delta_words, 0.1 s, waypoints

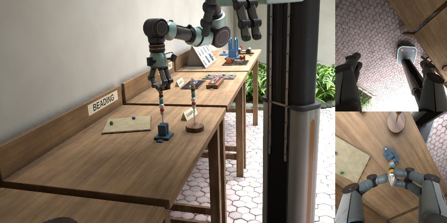R -49 309 1346, 0 100 0, 60 0 -80, 9, tips 0 -14 129, 12 12 130, -12 11 130. L 109 53 704, 0 100 0, -44 0 90, 126, tips 0 75 145, 12 -74 147, -12 -74 147. Base. Camera 501, -2 28 96, 100 7 0

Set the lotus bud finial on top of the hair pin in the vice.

R right 1 away 1 cw 17 close 9t500503498i500497499m500500500 L right 1 tipaway 0
